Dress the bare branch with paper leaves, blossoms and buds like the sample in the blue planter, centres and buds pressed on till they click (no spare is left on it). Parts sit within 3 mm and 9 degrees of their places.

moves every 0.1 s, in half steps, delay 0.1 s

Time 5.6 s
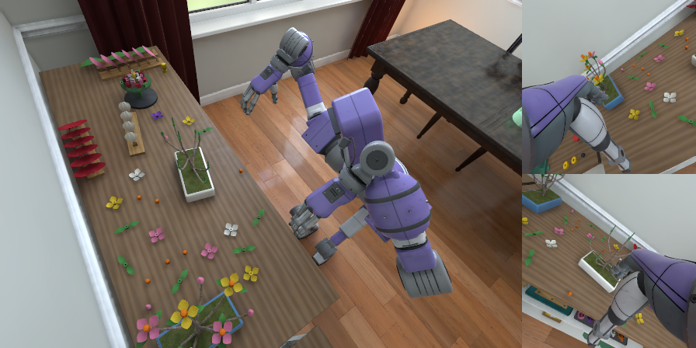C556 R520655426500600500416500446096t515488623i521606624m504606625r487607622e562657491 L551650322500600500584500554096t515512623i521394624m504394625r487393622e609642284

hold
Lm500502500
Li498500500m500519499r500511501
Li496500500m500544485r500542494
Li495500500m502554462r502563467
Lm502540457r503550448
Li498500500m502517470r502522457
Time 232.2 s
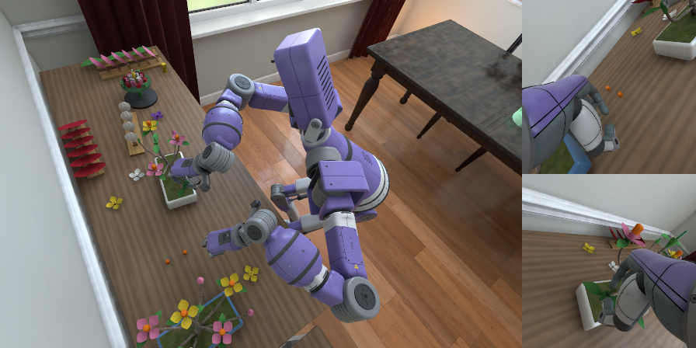C556 R460688362495600501405495531009t518530606i517564608m507543574r490540566e498645428 L492703315500600500600500510009t517470606i518436607m507457574r490459566e577668274

R509462535500484500500e498474549
R514466564500476500500e496472589
R517468587500470500500
R516470601500466500500
R511474608500464498500
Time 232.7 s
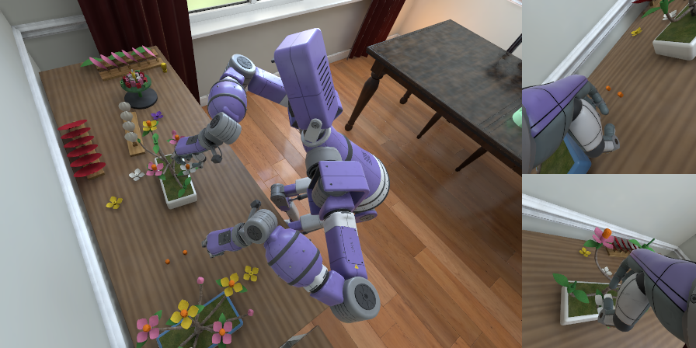C556 R463678377494600500401494511009t518530606i517564608m507543574r490540566e498639446 L492703315500600500600500510009t517470606i518436607m507457574r490459566e577668274

R504478611502464498500
R498482610502464498500e533518629
R490484610500464498500e542526625
R482486607500464500500e547534612
R474492607500464500500e550538598
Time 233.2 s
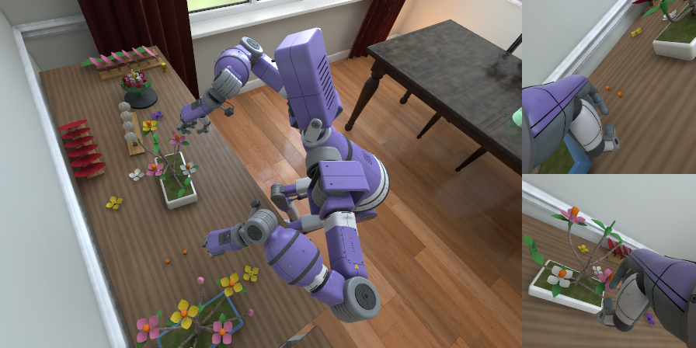C556 R462673407494600498403494477009t518530606i517564608m507543574r490540566e505643483 L492702315500600500600500510009t517470606i518436607m507457574r490459566e577668274

R469498600500468498500
R470500580502474498500
R474504556502482500500
R486502530500490500500
hold
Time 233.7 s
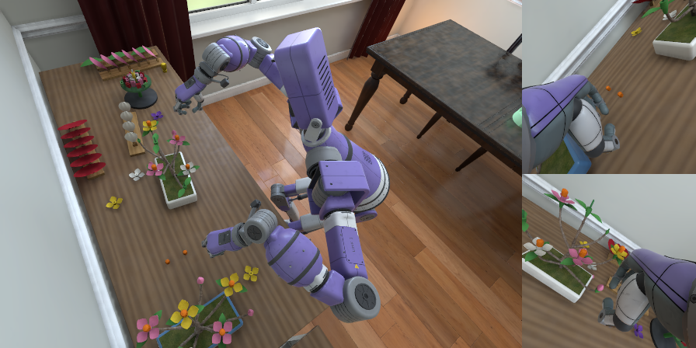C556 R455672428495600497411494454009t517530606i517564608m507543574r490540566e515652501 L492703315500600500600500510009t517470606i518436607m507457574r490459566e577668274

hold
hold
R500500500
R500498500 L500498500
R500488500e493508494 L500490500e502488500
R502474500500500502500e486512491 L502474500e506470501
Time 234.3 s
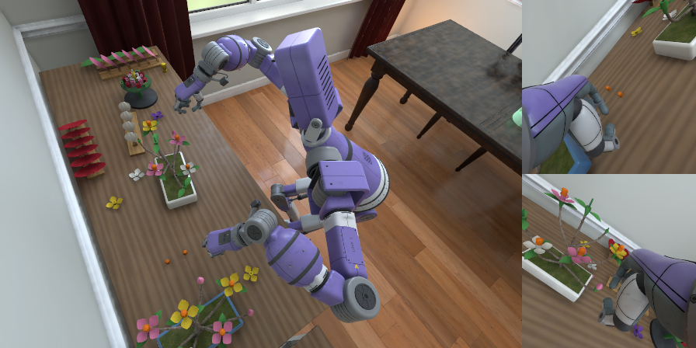C556 R455672429496600497412495453009t518530606i517564608m507543574r490540566e515653502 L492702315500600500600500510009t517470606i518436607m507457574r490459566e577668274

R502460500e487504485 L502460500500500502500e506454501
R500450500e486490481 L500450500e504446501
R498444500e486484477 L500444500e500446500
R498446500e486482477 L500446500e498454502
R500452498e490480480 L498450500e498458500
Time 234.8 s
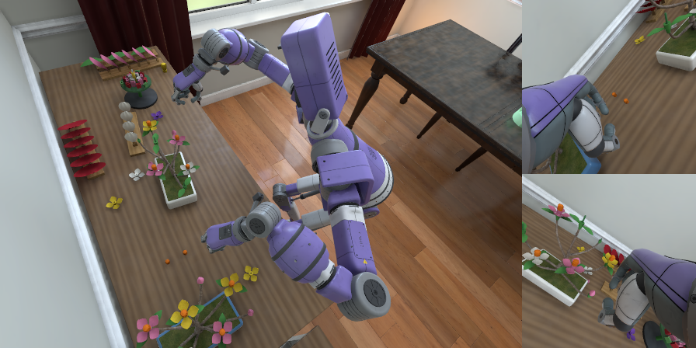C556 R455660429495600497412494454009t517530606i517564608m507543574r490540566e512652498 L492691315499600499600501510009t517470606i518436607m507457574r490459566e578656274

R500458500e492482480 L498456500e498460500
R498462500e492486480 L500464500e500460500
R498478500e493494482 L500476500500500498500e502466500
Re494508489
hold
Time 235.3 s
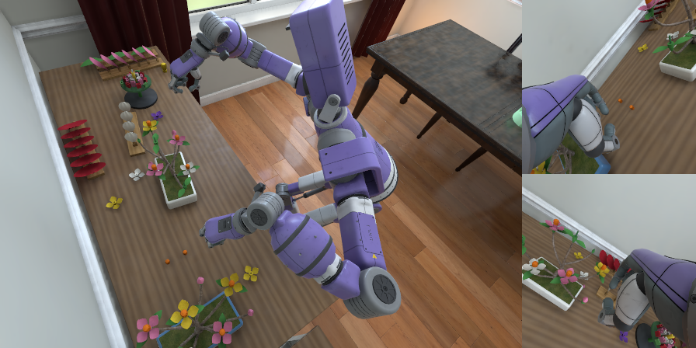C556 R455650429495600497412494454009t517530606i517564608m507543574r490540566e510648492 L492680315499600500600501510009t517470606i518436607m507457574r490459566e577645274

R500500500502500498500 L500500500
hold
R500498500500500500500
hold
R500500500 B500498502
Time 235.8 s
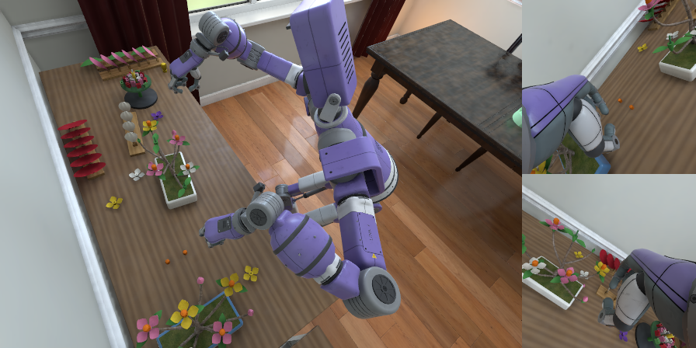C556 R455650429495600497412495453009t518530606i517564608m507543574r490540566e509649491 L492680315500600500600500510009t517470606i518436607m507457574r490459566e577646274

B499496506
B499493510
B499491514
B499488518
B498485522
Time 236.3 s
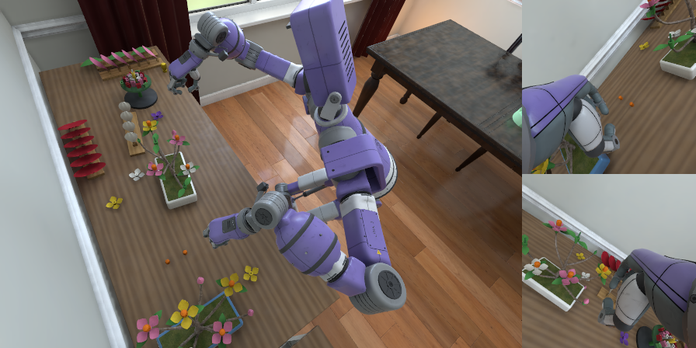C556 R454650427495600497413495450009t518530606i517564608m507543574r490540566e507649492 L496680315500600500599500513009t517470606i518436607m507457574r490459566e581646276

B498483525
B498480529
B498478531
B497476534
B497474539
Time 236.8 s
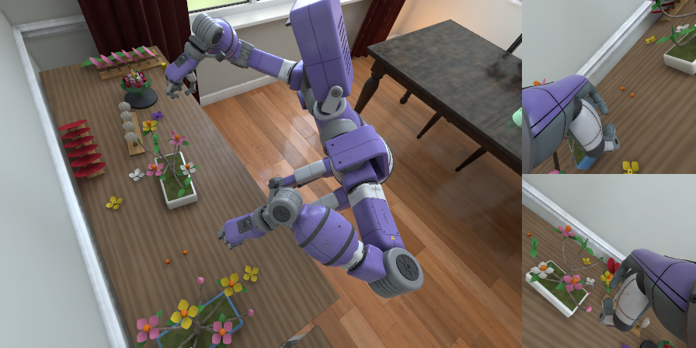C556 R453650422496600497419495442009t518530606i517564608m507543574r490540566e499649492 L505680315500600500597500523009t517470606i518436607m507457574r490459566e594646285

B497472542
B497470544
B497469546
B497467549
B497466550
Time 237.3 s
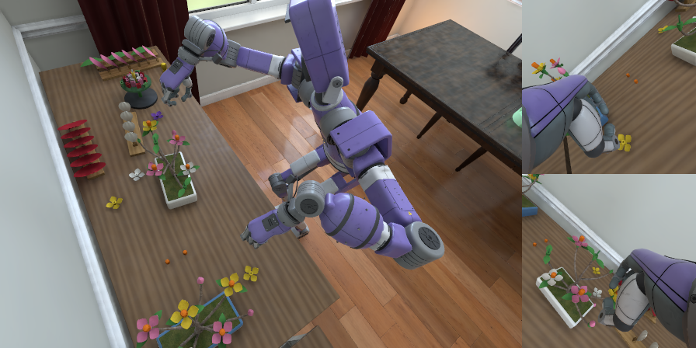C556 R452650414496600496430495429009t518530606i517564608m507543574r490540566e485649491 L522680317500600500592500539009t517470606i518436607m507457574r490459566e613646302

B497464552
B497462555
B497462556
B496461557
B496460558
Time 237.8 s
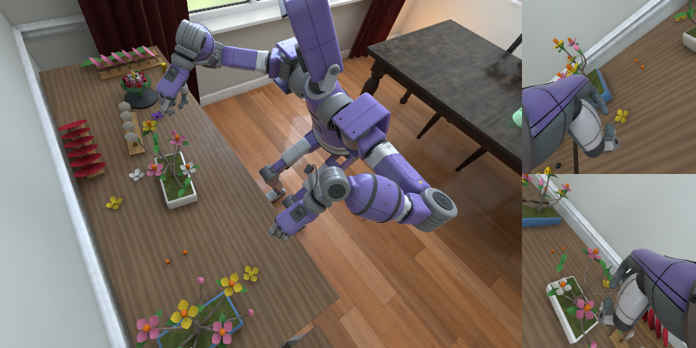C556 R452650404497600496446495416009t518530606i517564608m507543574r490540566e469649486 L540680323500600500582500557009t517470606i518436607m507457574r490459566e632646326

L500500500 B497460558
B497460558
B497460558
B497460560
B496461558
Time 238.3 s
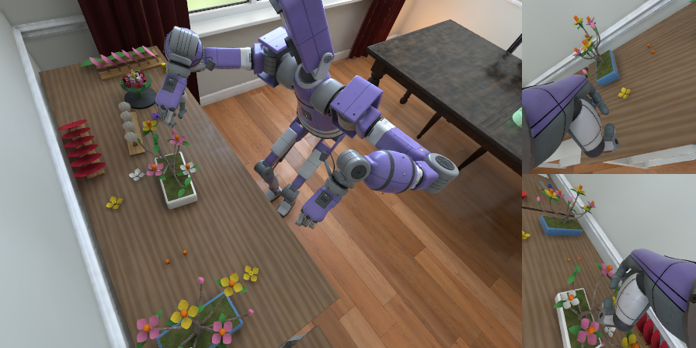C556 R454650393498600495466495406009t518530606i517564608m507543574r490540566e453649477 L558680334500600500567500574009t517470606i518436607m507457574r490459566e647646358

B496462556
B497461556
B497462556
B497464552
B497465551
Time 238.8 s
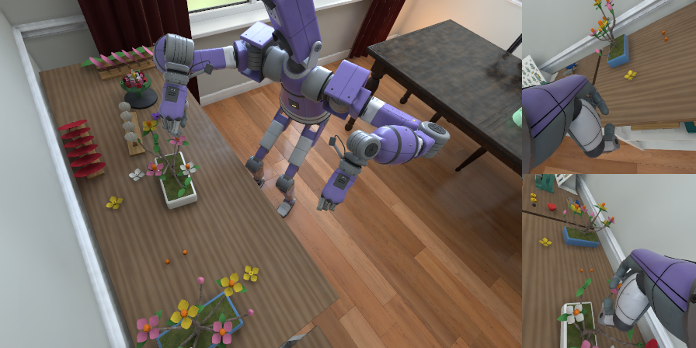C556 R458650384499600495487495401009t518530606i517564608m507543574r490540566e440649466 L573680348500600500550500587009t517470606i518436607m507457574r490459566e655646391

B497466550
B497468547
B497470545
B497471543
B497474538
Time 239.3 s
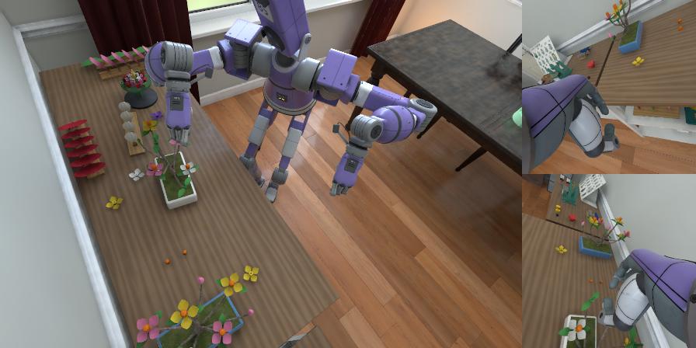C556 R464650377500600495505495400009t518530606i517564608m507543574r490540566e431649453 L583680362500600500533500594009t517470606i518436607m507457574r490459566e656646420

B497475536
B497477533
B498480530
B498483526
B498485523
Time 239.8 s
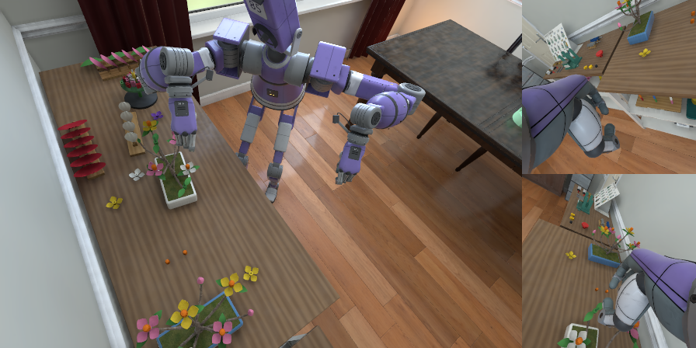C556 R468650373501600495517495402009t518530606i517564608m507543574r490540566e426649444 L588680373500600500521500598009t517470606i518436607m507457574r490459566e654646440

B498487519
B499489515
B499492510
B500495507
hold
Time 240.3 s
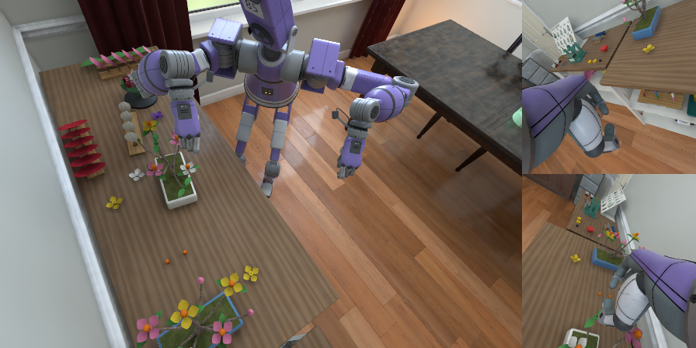C556 R470650371501600495523495403009t518530606i517564608m507543574r490540566e423649439 L590680378500600500515500599009t517470606i518436607m507457574r490459566e651646450

hold
hold
hold
hold
R475500493500502498500t500495501i500504500
R448502483t499490500i499510500
